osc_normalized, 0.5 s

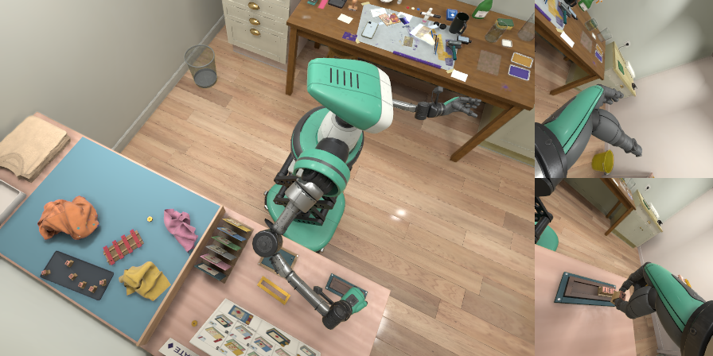R 341 -481 114, 21 6 -98, 37 92 13, 4, tips 16 33 124, 17 60 126, 6 45 63, -10 43 56, -22 42 51. L 483 451 329, 98 -2 18, -6 -96 27, 96, tips 15 12 123, 21 -106 124, 4 -106 125, -13 -107 122, -28 -104 102. Base. Camera 78 -675 1390, -20 35 -91, 88 48 -1

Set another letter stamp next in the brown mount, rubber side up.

[-0.095, 0.163, -0.205, -0.023, -0.005, 0.470, 1.00, 0.000, 0.000, 0.000, 0.000, 0.000, 0.000, 0.000, 0.000, 0.000, 0.000, 0.000, 0.000, 0.000, 0.000, 0.000, 0.000, 0.000, 0.000, 0.000, 0.000, 0.000, -1.00, 0.000, 0.000, 0.000, 0.000, 0.000, 0.000, 0.000, 0.000, 0.000, 0.000, 0.000, 0.000, 0.000, 0.000, 0.000, 0.000, 0.000, 0.000]
